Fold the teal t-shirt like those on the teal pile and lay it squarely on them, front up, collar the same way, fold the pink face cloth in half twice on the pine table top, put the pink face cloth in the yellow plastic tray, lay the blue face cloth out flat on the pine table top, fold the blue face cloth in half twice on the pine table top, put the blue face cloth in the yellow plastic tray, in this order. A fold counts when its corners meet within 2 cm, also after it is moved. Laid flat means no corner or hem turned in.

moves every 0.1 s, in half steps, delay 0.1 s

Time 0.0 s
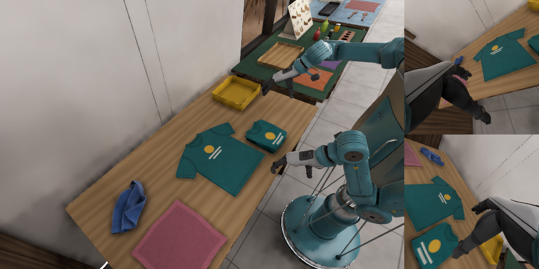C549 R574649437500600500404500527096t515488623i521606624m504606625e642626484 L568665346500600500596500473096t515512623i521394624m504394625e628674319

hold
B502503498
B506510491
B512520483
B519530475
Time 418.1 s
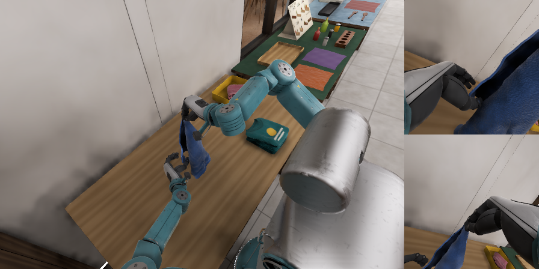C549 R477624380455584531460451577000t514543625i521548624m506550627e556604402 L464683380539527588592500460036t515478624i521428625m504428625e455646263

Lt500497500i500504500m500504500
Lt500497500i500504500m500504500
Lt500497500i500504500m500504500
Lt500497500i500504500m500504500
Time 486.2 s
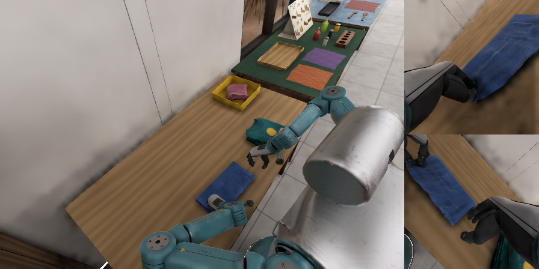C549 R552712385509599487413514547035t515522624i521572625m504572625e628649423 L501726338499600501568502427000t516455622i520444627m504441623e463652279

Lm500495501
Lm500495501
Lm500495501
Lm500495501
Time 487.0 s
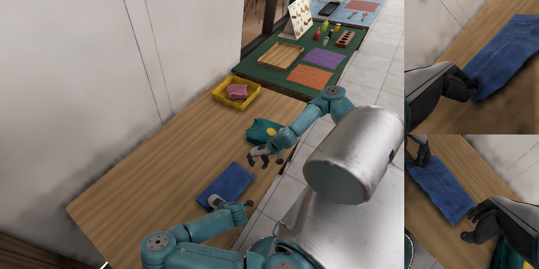C549 R552712385509599487413514547035t515522624i521572625m504572625e628649423 L501726338499600501568502427002t516454622i520444627m504432625e463652279

L496494501499500499500m500495501
L496488501i500497501m500495501
L499490501499500499500m500495500
Li500497501m500496500
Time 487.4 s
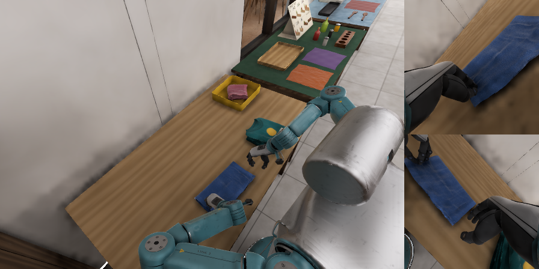C549 R552712385509599487413514547035t515522624i521572625m504572625e628649423 L500724338500600501568501427005t516453621i520441628m504426626e462651278

Lt500498499i500497500m500496500
Li500497500m500495500
Lt499507502i500498500m500502501
Lt499521504i501494498m500512500
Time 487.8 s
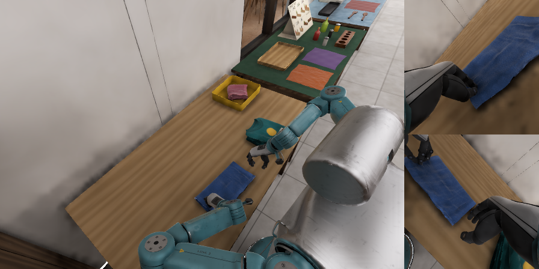C549 R552712385509599487413514547035t515522624i521572625m504572625e628649423 L501724338500600500568500427007t516452621i520440628m504421626e462651278

L499500501i501492499
Lt500515502i501492499
L499498501i500497498
L500498500499500499500e500490503
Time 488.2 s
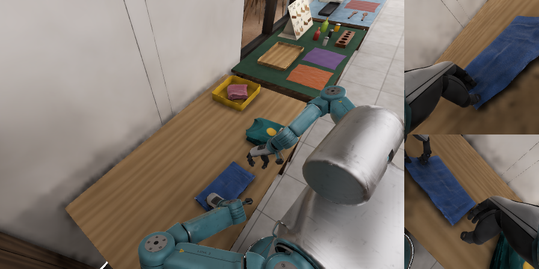C549 R552712385509599487413514547035t515522624i521572625m504572625e628649423 L500723338500600500568500427024t515472625i521433627m504433626e462650278

L500496500
hold
L500498500
L500496500499500499500
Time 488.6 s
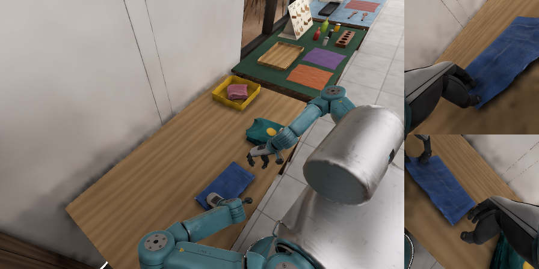C549 R552712385509599487413514547035t515522624i521572625m504572625e628649423 L500723338501600500568499427025t515473625i521434625m504433625e462649279

L500494500
L500494500
L500492497
L501490496499500499500
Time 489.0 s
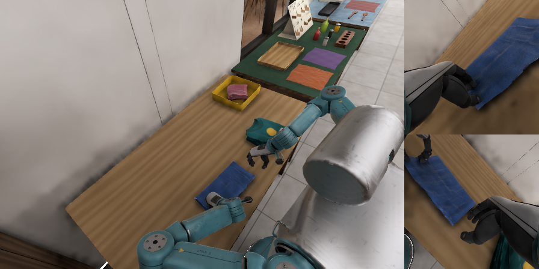C549 R552712385509599487413514547035t515522624i521572625m504572625e628649423 L500722338501600499568498427025t515473625i521434625m504433625e462648278

L506488494
L507484493499500499500
L507484493
L504488496
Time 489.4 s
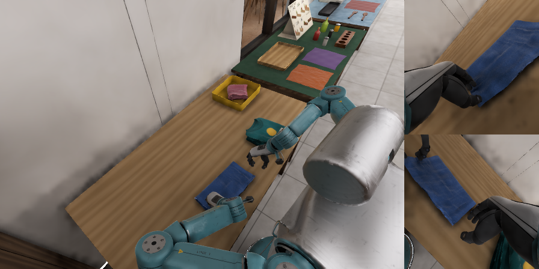C549 R552712385509599487413514547035t515522624i521572625m504572625e628649423 L502719337502600498568497427025t515473625i521434625m504433625e462647278

hold
hold
L484496493500506500500
L469494489500512500500
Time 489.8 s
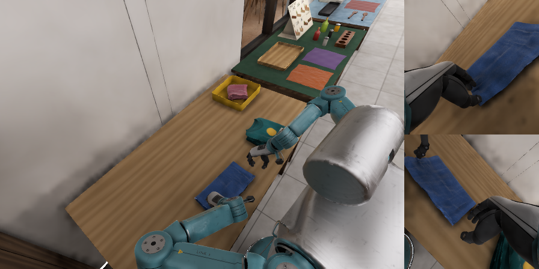C549 R552712385509599487413514547035t515522624i521572625m504572625e628649423 L502717336502600498568497427025t515473625i521434625m504433625e462646278

L463494487501514499500
L463496484501516499500
L461496482500516500500e499478435
L461498479500516500500
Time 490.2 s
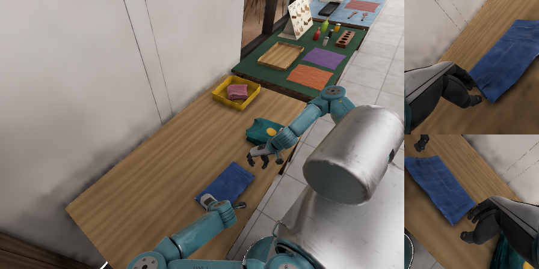C549 R552712385509599487413514547035t515522624i521572625m504572625e628649423 L494716333503600498559497420025t515473625i521434625m504433625e460643265

L461500477500518500500
L460502475501518499500
L460502475501518499500e516506426
L460504472499520499500e519510429
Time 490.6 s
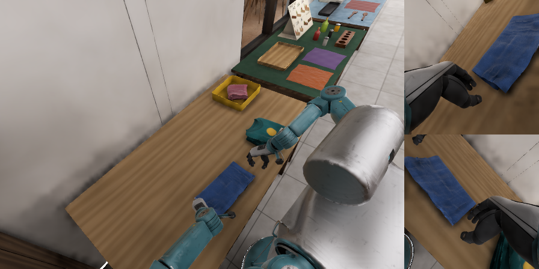C549 R552712385509599487413514547035t515522624i521572625m504572625e628649423 L485716328503600499548497413025t515473625i521434625m504433625e462640250

L458506468499522499500e521506432
L457506467500522500500e523502436
L458510465500522500500e523502444
L461510465500522500500e523504450
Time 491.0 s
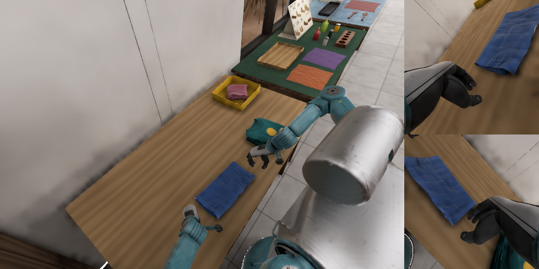C549 R552712385509599487413514547035t515522624i521572625m504572625e628649423 L476717321503600498534497406025t515473625i521434625m504433625e466641235

L474506478501514501500
hold
hold
hold
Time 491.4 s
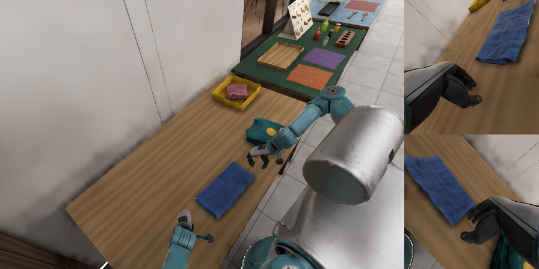C549 R552712385509599487413514547035t515522624i521572625m504572625e628649423 L472718318503600498526498404025t515473625i521434625m504433625e469642228

L520496514499490499500
L539494526499480499500
L546494533497476500500
L544494532497478500500
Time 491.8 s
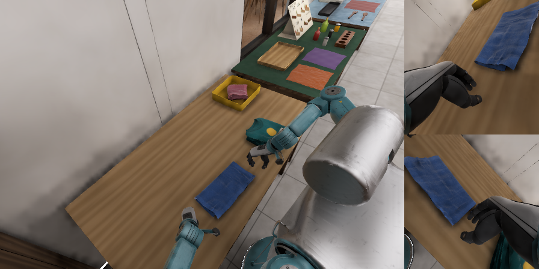C549 R552712385509599487413514547035t515522624i521572625m504572625e628649423 L477718321503600497535496406025t515473625i521434625m504433625e467642232

L543494528499478499500
L540496525500478500500
L539498523500480500500
L537500522500484500500e487506562
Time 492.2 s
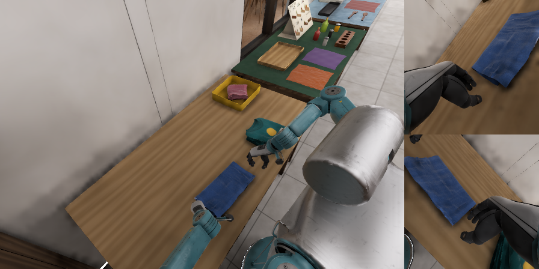C549 R552712385509599487413514547035t515522624i521572625m504572625e628649423 L486717327504600497550495413025t515473625i521434625m504433625e463644244

L537500519500484500500
L536502518499484501500
L537504516499484501500
L537508516500484500500
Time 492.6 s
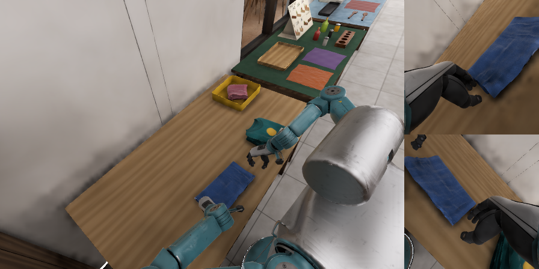C549 R552712385509599487413514547035t515522624i521572625m504572625e627649423 L494717331504600497560495420025t515473625i521434625m504433625e461646258

L533508515501486501500
L530510512500488503500
L523510508500490503500
L516510507501492501500
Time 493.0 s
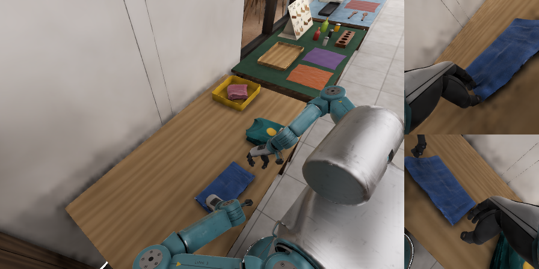C549 R552712385509599487413514547035t515522624i521572625m504572625e627649423 L501719334503600498568496426025t515473625i521434625m504433625e461651270

L509512503
L504512499501498501500
L503514497500498503500
L503514500503498503500
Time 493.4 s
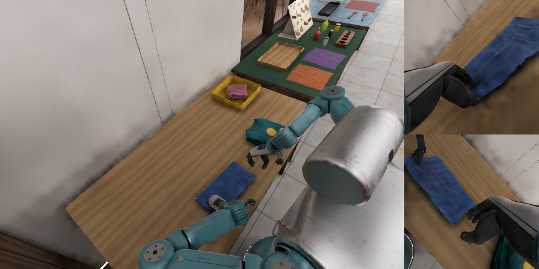C549 R552712385509599487413514547035t515522624i521572625m504572625e628649423 L503721335502600499570498429025t515473625i521434625m504433625e462655274

L503514500503498503500e503508508
L501516499503500503500e504506507
L501518499503500506500
L501518499
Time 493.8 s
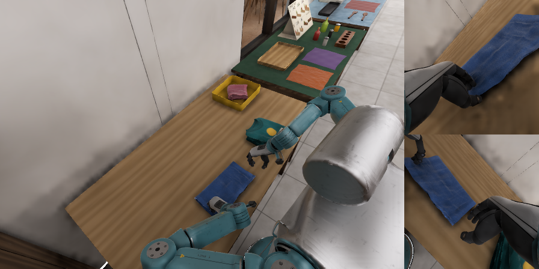C549 R552712385509599487413514547035t515522624i521572625m504572625e628649423 L503725335500600501571501429025t515473625i521434625m504433625e463657276

L501510499501500501500
L501506499i501499501
Lm500499500
hold
hold
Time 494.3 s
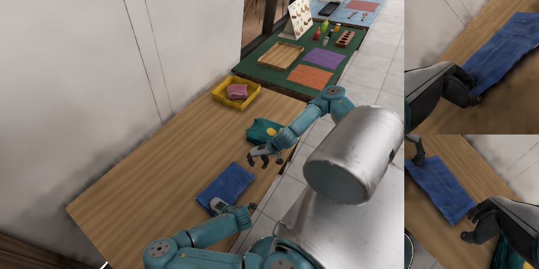C549 R552712385509599487413514547035t515522624i521572625m504572625e628649423 L503726335498600502571503430025t515473625i521434625m504434625e464659276

L499506501t500496500i500502500m500502501
L496504504t500494500i500505500m500504501
L494504506t500494500
L496504504t500494500i500504500m500504500
L497504503t500495500i500504500m500504500
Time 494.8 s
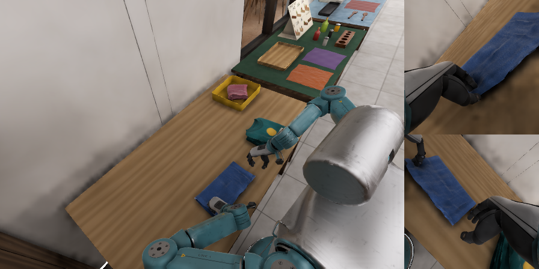C549 R552712385509599487413514547035t515522624i521572625m504572625e628649423 L502726336498600502571503430014t515468625i521439625m504439625e464658276

L497504503t500495499i500504500m500504500
L497504503t500495499i500504500m500504500
Lt500495500i500504501m500504501
L500504500499500499500i500504500m500504500
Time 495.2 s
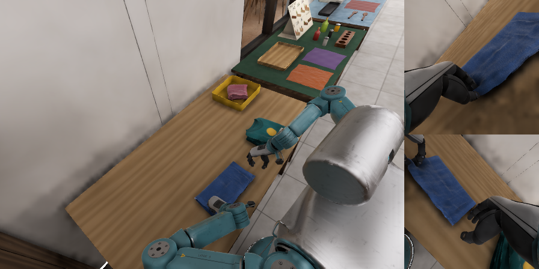C549 R552712385509599487413514547035t515522624i521572625m504572625e628649423 L501726336498600502571503430004t515462624i521444625m504443625e463658276

Lt500496500i500506500m500505500
Lt500493500i500507499m500505500
Lt500497499i500502499m500505500
Li500501499m500506500
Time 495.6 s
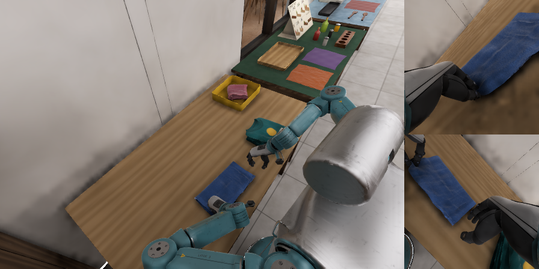C549 R552712385509599487413514547035t515522624i521572625m504572625e628649423 L501726337498600502571503430002t516463626i521447626m504447626e463658276

Lt500492497i500506498m500502498
Lt500486497i500507498m500503498
Lt501481495i499509497m500503498
Lt501480494i499510496m500504498
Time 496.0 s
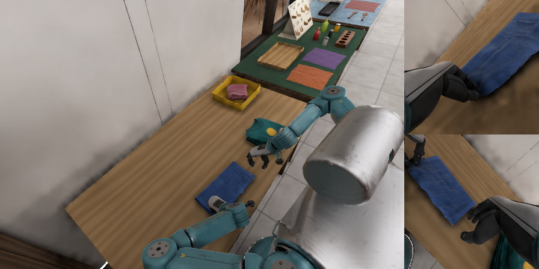C549 R552712385509599487413514547035t515522624i521572625m504572625e628649423 L501726337498600502571503430000t516464626i522449626m504449625e463658276

hold
L497500500497500497500
L494494503
L492492506497500497500
L490488507497500497500
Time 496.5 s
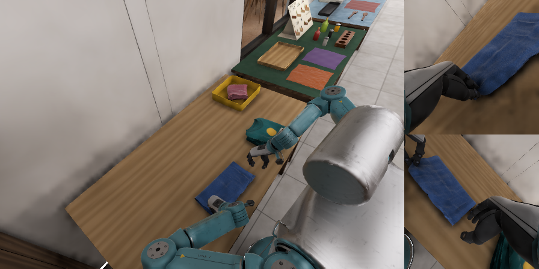C549 R552712385509599487413514547035t515522624i521572625m504572625e628649423 L501725337499600501571501430000t516462626i522448626m504449625e463657276

L492486509497500497500
L493486507499500496500
L492486509499500496500
L492484509
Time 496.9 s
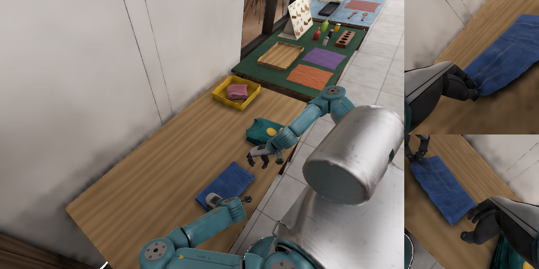C549 R552712385509599487413514547035t515522624i521572625m504572625e628649423 L499722338502600499571498430000t516461626i522448626m504449625e462654275

L492486509497500497500
L490486510497500497500
L489486512497500497500e496478501
L489486509
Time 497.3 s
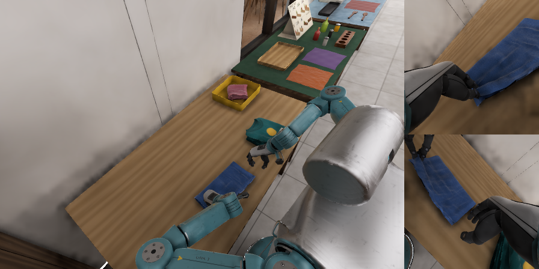C549 R552712385509599487413514547035t515522624i521572625m504572625e628649423 L498719340504600497571495430000t516461626i522448626m504449625e462651275

L490486510499500499500
L490486510497500497500
L489486512499500496500
L489488512499500496500
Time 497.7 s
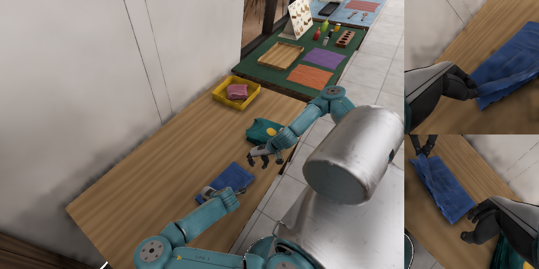C549 R552712385509599487413514547035t515522624i521572625m504572625e628649423 L496716342505600495571493430000t516461626i522448626m504449625e461648275

L493492507
hold
hold
hold
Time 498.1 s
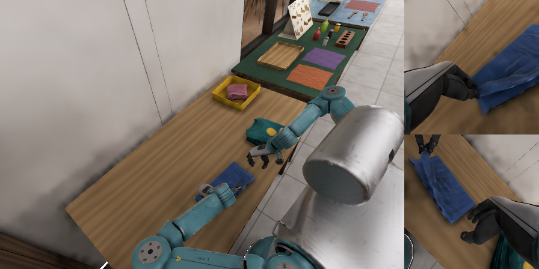C549 R552712385509599487413514547035t515522624i521572625m504572625e628649423 L494714344507600495571491430000t516461626i522448626m504449625e461646275

L506510491503500506500
L512518484507500510500
L517520483509500511500
L517518486507500510500
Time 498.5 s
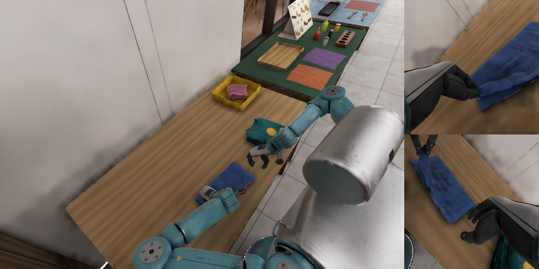C549 R552712385509599487413514547035t515522624i521572625m504572625e628649423 L495717342503600498571497430000t516461626i522448626m504449625e461648275

L514518486507500510500
L511516488507500510500
L508516491506500508500
L506514494504500507500
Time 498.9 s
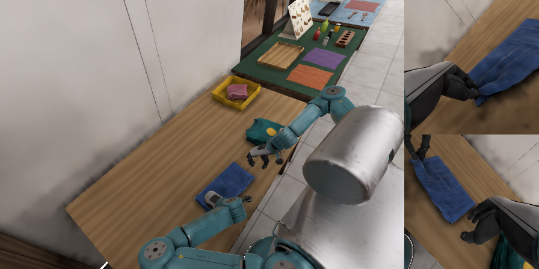C549 R552712385509599487413514547035t515522624i521572625m504572625e628649423 L498720339495600503571506430000t516461626i522448626m504449625e462654276

L501514496504500507500
L500512497506500506500e503508506
L500514497504500504500
L501512499503500506500
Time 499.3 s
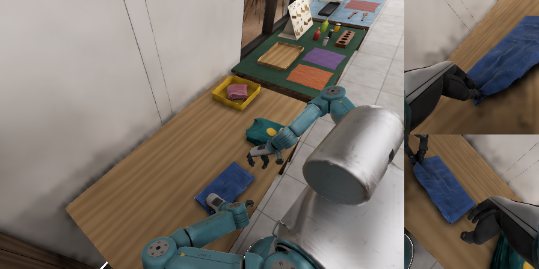C549 R552712385509599487413514547035t515522624i521572625m504572625e628649423 L498723339491599507570512430000t516461626i522448626m504449625e463657277

L501514499503500506500
L500512500504500504500
L499510499503500503500
L499512499503500503500
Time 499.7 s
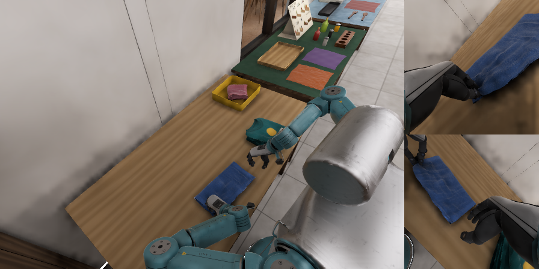C549 R552712385509599487413514547035t515522624i521572625m504572625e628649423 L498725338487599510570516430000t517461626i522448626m504449625e464659277

hold
hold
hold
L499508501497500497500t500484494
L496506504494500494500t499492496i498504498m500497500
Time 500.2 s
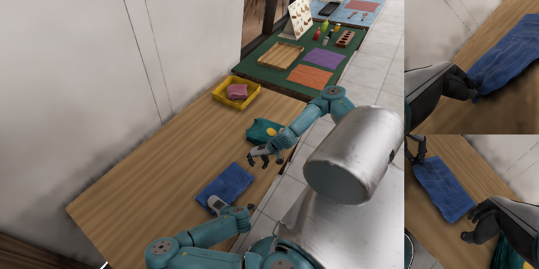C549 R552712385509599487413514547035t515522624i521572625m504572625e628649423 L498725338486598511570518431000t517461626i522448626m504449625e464660277

L493506504493500493500t499507499i499490500m500488501
L492506506491500492500t499517499i499482500m500483501
L492506506493500490500t499519499i499480499m500479501
L493504507494500492500i499481499m501481501
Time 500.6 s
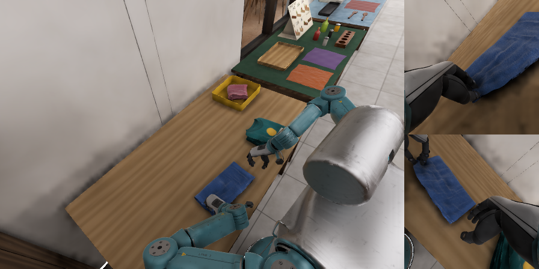C549 R552712385509599487413514547035t515522624i521572625m504572625e628649423 L497726339490599507570512430011t515467625i521441626m504442624e463658277

L492504506496500493500t500506500i499486499m501485501
L492504506t500501500i500490499m501489501
L493504504497500497500
L493502504497500497500i500498500m500496501
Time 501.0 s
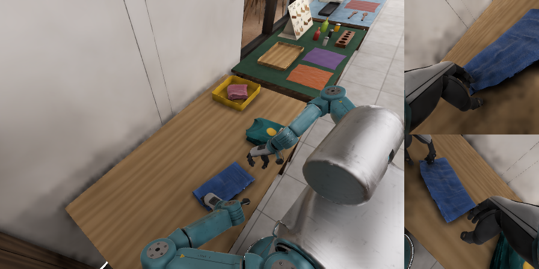C549 R552712385509599487413514547035t515522624i521572625m504572625e628649423 L496726340495600504571507429043t515480624i521422624m504424624e463657276

L493502507497500497500i500501501m500498501
L494504506i500503501m500500501
L496504504497500497500i500504501m500501501
L494504503i500504501
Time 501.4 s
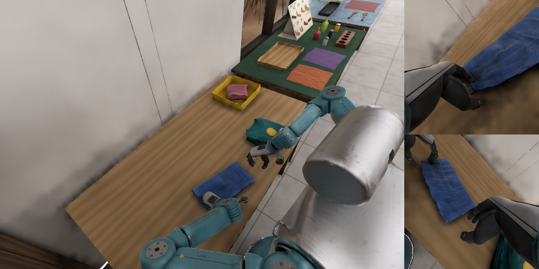C549 R552712385509599487413514547035t515522624i521572625m504572625e628649423 L495726341496600503571505429043t515480624i521422625m505423625e463656276

L494504503i500504501m500500502
Lm500500501
Li500502500m499499502
Li500502500
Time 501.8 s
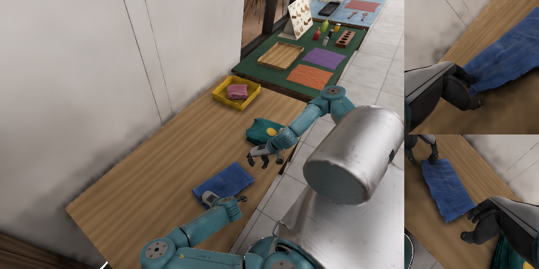C549 R552712385509599487413514547035t515522624i521572625m504572625e628649423 L494726342497600502571504429039t515480624i521426626m504427625e463655276

hold
Lm500498501
L499504499
L500500500497500497500i501502499e499490501
L499494501e499486504
L497488503499500496500
L497486503499500496500
